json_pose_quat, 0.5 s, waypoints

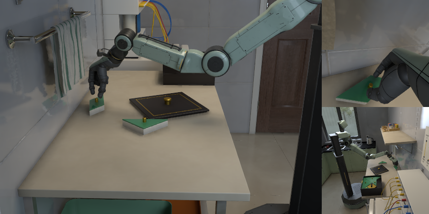R 673 -515 869, 20 4 -98, 20 -98 0, 20, tips 19 29 149, 20 83 150, 8 52 89, -13 48 79. Base. Camera 1129 875 1332, -45 -83 -34, -88 48 0
{"arm": {"position": [0.673, -0.515, 0.869], "rotation": [0.008, -0.990, -0.098, -0.104], "gripper": 0.020, "thumb": [0.019, 0.029, 0.149], "index": [0.020, 0.083, 0.150], "middle": [0.008, 0.052, 0.089], "ring": [-0.013, 0.048, 0.079]}, "base": [0.000, 0.000, 0.000]}

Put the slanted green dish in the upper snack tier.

{"arm": {"position": [0.673, -0.515, 0.849], "rotation": [0.013, -0.990, -0.098, -0.104], "gripper": 0.008, "thumb": [0.019, 0.037, 0.149], "index": [0.021, 0.073, 0.151], "ring": [-0.014, 0.048, 0.079]}}
